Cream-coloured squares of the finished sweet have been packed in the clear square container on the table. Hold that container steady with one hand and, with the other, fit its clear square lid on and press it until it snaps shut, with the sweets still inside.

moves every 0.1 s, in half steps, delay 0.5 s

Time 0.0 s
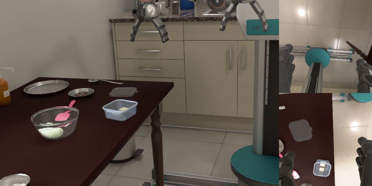C519 R504583671500600500594500465126t500425645i523574647m500574647r477574647e507523754 L590566609500600500406500534126t500576645i523426647m500426647r477426647e672521609

hold
B500497499
B500490497
B500479495
B500468493
B500458490
B501451488
B501444486
B501439485
B503435484
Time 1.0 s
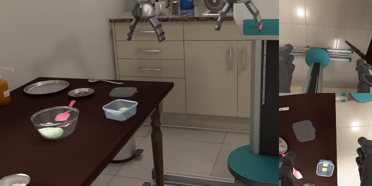C519 R499582675500600500593500464126t500425645i523574647m500574647r477574647e503523757 L584566611499600500406499535126t500576645i523426647m500426647r477426647e667521610

B504434483
B504434483
B505435484
B506438485
B506443486
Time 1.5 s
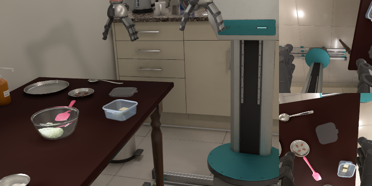C519 R468583693500600500592500460126t500425645i523574647m500574647r477574647e479523774 L550566625500600500408500540126t500576645i523426647m500426647r477426647e636521620

B506450488
B505458489
B504467491
B504476494
B502486497
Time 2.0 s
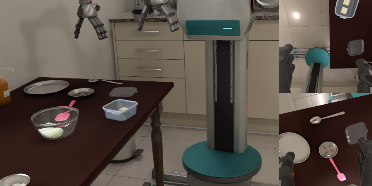C519 R432583715500600500589500454126t500425645i523574647m500574647r477574647e448523795 L510566643500600500411500546126t500576645i523426647m500426647r477426647e595521632

hold
hold
hold
hold
hold
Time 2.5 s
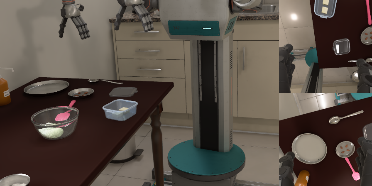C519 R413583727500600500587500451126t500425645i523574647m500574647r477574647e429523808 L488566652500600500413500549126t500576645i523426647m500426647r477426647e570521639

hold
hold
hold
hold
hold
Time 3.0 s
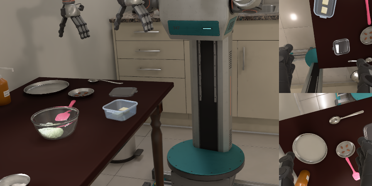C519 R413583727500600500587500451126t500425645i523574647m500574647r477574647e428523809 L488566652500600500413500549126t500576645i523426647m500426647r477426647e569521640

Li500499500r500499500
Li500493497r500493497
Li500486493r500486493
Li500482490r500482490
Li500479487r500479487
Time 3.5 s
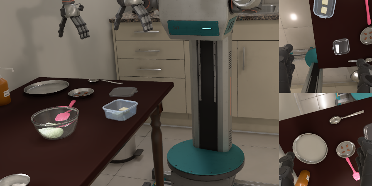C519 R413583727500600500587500451126t500425645i523574647m500574647r477574647e428523809 L488566652500600500413500549126t500576645i523426647m500426647r477426647e569521640

Li500485489r500485489
Li500490492r500490492
hold
hold
hold
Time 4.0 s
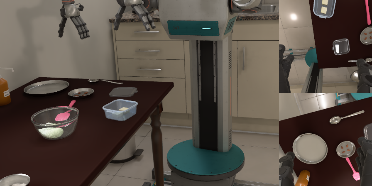C519 R413583727500600500587500451126t500425645i523574647m500574647r477574647e428523809 L488566652500600500413500549126t500576645i523411639m500426647r477411639e569521640

R499504503 Li500499499r500499499
R499512507499496498500
R499522510497492495500
R500532512496490493500
R504544511496486493500
R509554509495482491500
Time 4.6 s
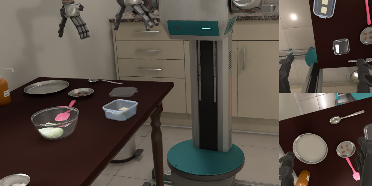C519 R413583727500600500587500451126t500425645i523574647m500574647r477574647e428523809 L488566652500600500413500549126t500576645i523398630m500426647r477398630e569521640

R517560502494476490500e490568510
R527568492493470488500e487580505
R537572477490464487500e483588491
R548572462489456488500
R560570448490450490500e479590459 Le502500499
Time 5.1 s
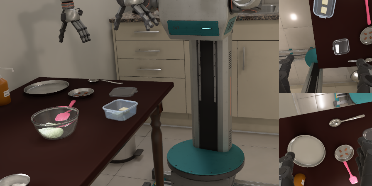C519 R413590730505600497591495458126t500425645i523574647m500574647r477574647e427532813 L488566652500600500413500549126t500576645i523397629m500426647r477397629e569521640

R570564436489446492500e479582441
R577552425487440498500e479568425
R582542422488436500500e481560412
R587532422488434502500e483546404
R584522425490432506500e486530400
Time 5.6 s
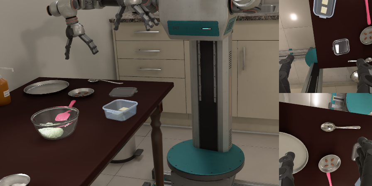C519 R422608725517598493598482489126t500425645i523574647m500574647r477574647e423553812 L488566652500600500413500549126t500576645i523397629m500426647r477397629e569521640

R578514431490434510500e489512398
R572508439492438514500e494496398
R563502449494440517500e497484403
R552498457495446516500e501480412
R542498465497454515500e501474428
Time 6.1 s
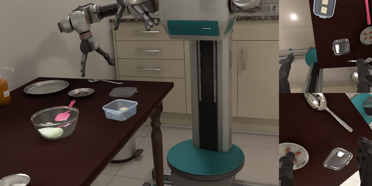C519 R443622706523597495587481546126t500425645i523574647m500574647r477574647e418571790 L488566652500600500413500549126t500576645i523397629m500426647r477397629e569521640

R533498473497460515500e504472438
R523496480498468513500e504476454
R516496487499478510500e506482465
R510498492499486507500e503488477
Re501490490
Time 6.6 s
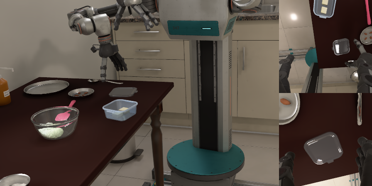C519 R462624690512599500547495588126t500425645i523574647m500574647r477574647e416570764 L488566652500600500413500549126t500576645i523397629m500426647r477397629e569521640

hold
R500500500500500500500
hold
hold
L500504496495500503500
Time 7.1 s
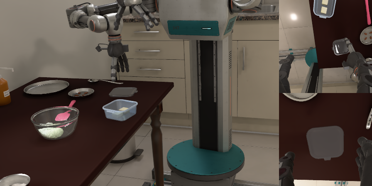C519 R467624685500600500522500598126t500425645i523574647m500574647r477574647e417564751 L488566652500600500413500549126t500576645i523397629m500426647r477397629e569521640

L498510492488502507500
L498520488481504511500
L498528480473504513500
L496536477469502515500
L495542478469502518500
L496548477469504518500
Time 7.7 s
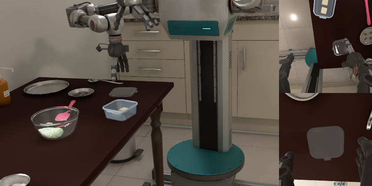C519 R467624685500600500522500598126t500425645i523574647m500574647r477574647e417564751 L488567652499600499413500549126t500576645i523397629m500426647r477397629e569521640

L497552479469504518500
L496556477470504517500
L496560477470504517500
L497564479469504518500
L495568480469504518500
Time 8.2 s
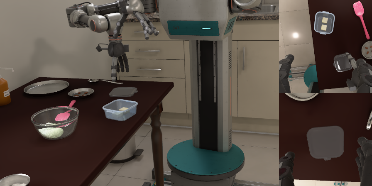C519 R467624685500600500522500598126t500425645i523574647m500574647r477574647e417564751 L486575646486596475414501551126t500576645i523397629m500426647r477397629e574519637

L495572480470504517500
L498574480470504517500
L498576480470504519500
L497580483470504519500
L497582486470502519500e451556518
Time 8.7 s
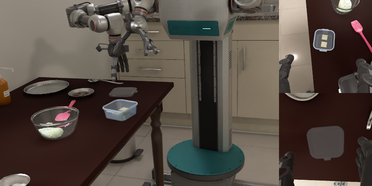C519 R467624685500600500522500598126t500425645i523574647m500574647r477574647e417564751 L485591639470581449416503554126t500576645i523397629m500426647r477397629e575520636

L498582488470502519500e450564521
L498570492475504516500e460562518
L500552496482502512500
L501530497488500507500
hold
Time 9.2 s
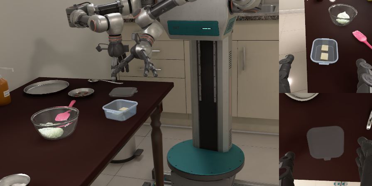C519 R467624685500600500522500598126t500425645i523574647m500574647r477574647e417564751 L484611634456558431418504556126t500576645i523397629m500426647r477397629e567528638

L500502500
hold
hold
R504512500 L501508497
R513530499 L500518496
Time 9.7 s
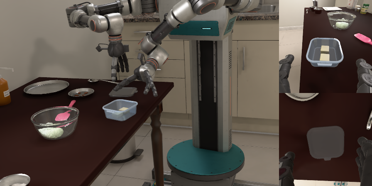C519 R467624685500600500522500598126t500425645i523574647m500574647r477574647e417564751 L483627631448536423418505558126t500576645i523397629m500426647r477397629e558543642

R516550500 L495528491
R512562500 L490534487
R504560500 L488536482
R502546499 L485532477
R502530499 L483524473
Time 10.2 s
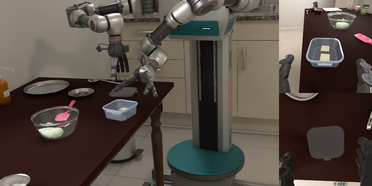C519 R468625685500600500522500598126t500425645i523574647m500574647r477574647e418565750 L483628631448536423418505557126t500576645i523397629m500426647r477397629e557544642

R500520500 L481518470
R500514500 L482512471
R500514500 L486506478
R500510500 L491502489
L497500495
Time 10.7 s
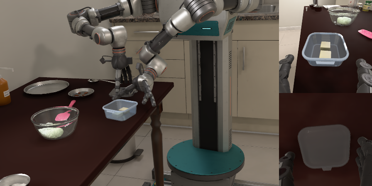C519 R470639685500600500522500598126t500425645i523574647m500574647r477574647e419571749 L480636627448536422418505557126t500576645i523397629m500426647r477397629e556551643

hold
hold
R500502500t500503500i500497500m500497500r500497500 L500502500t500497500m500503500
R500504500t500505500i500495500m500495500r500495500 L500504500t500491500m500509500
L500504500t500488500m500512500
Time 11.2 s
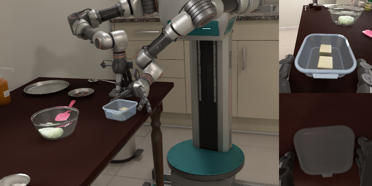C519 R470643685500600500522500598126t500425645i523574647m500574647r477574647e419573749 L476639620448536423418505557126t500576645i523397629m500426647r477397629e556554642

Rt500505500i500495500m500495500r500495500 L500504500t500489500m500511500
Rt500505500i500495500m500495500r500495500 Lt500491500m500511500
Ri500495500m500495500r500494500 Lt500493500m500509500
Rt500504500i500494500m500494500r500494500 Lt500494500m500504500
Rt500502500i500494500m500494500r500494500 Lt500494499m500504500
Rt500500501i500497501m500493501r500498501 Lt500502500i500501501m500506500r500501501
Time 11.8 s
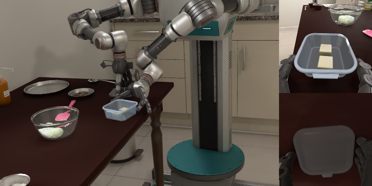C519 R470643685500600500522500598124t500428645i523570646m500570646r477570646e419573749 L476640620448536423418505557112t500566646i523397629m500436647r477397629e556555642

R500502500t500505502m500498501r500497501 Lt500499501i500504504m500514501r500504504
Rt500508503i500497501m500498501r500497501 Lt500495502i500506505m500519501r500506505
Lt500491502i500506505m500515501r500506505
Rt500508502i500496501m500497501r500496501 Lt500485501i500506505m500517499r500506505
Rm500496501 Li500506505r500506505
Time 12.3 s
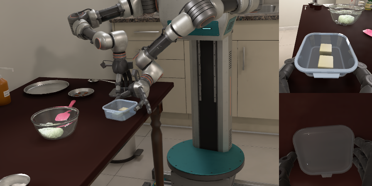C519 R470643685500600500522500598118t500430644i523565646m500565646r477565646e419573749 L476640620448536423418505557096t500558645i523397629m500444647r477397629e556555643

Rr500495501 Li500507505r500507505
Li500507505m500518499r500507505
R498502501
R492490498 Lt500489500i500504503m500519499r500504503
R484472493
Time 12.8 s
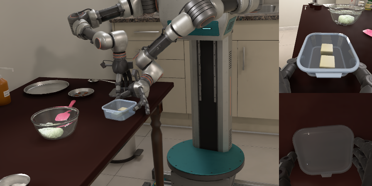C519 R470643685500600500522500598117t500430645i523565646m500565646r477565646e419573749 L476640620448536423418505557094t500561646i523404634m500449647r477404634e556555642

R471448482 Lt500490501i500501500m500518500r500501500
R461428467500504500500 Lt500491501i500499499m500515500r500499499
R458424450500508500500 Lt500493501m500513500
R459432436500510500500 Lt500494501m500511500
R464444424500512500500 Lm500510500
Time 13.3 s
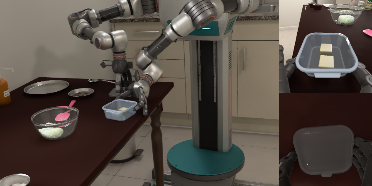C519 R470642685500600500522500598116t500431645i523564646m500565646r477564646e419573749 L476640620448536423418505557093t500558646i523411640m500448647r477411640e556555642

R471454415500514500500 Lt500494501i500495497r500495497
R476466408500512500500 Lt500490501m500515500
R480474403498512501500 Lt500488501m500518499
R488484401498512501500 L500502500t500487501
R496492399499512503500
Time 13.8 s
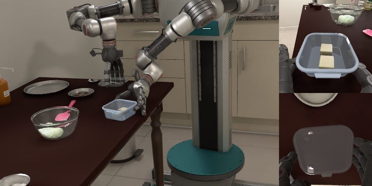C519 R460625674500600500526500596116t500431645i523564646m500564646r477564646e419565746 L476640620448536423418505557093t500559645i523416643m500448647r477416643e556555643

R504500397499514503500 L500502500
R511510397497514502500
R526522403497514502500
R538532412498514501500 Lt500491501m500515500
R553544427498514501500 Lt500493501m500512500
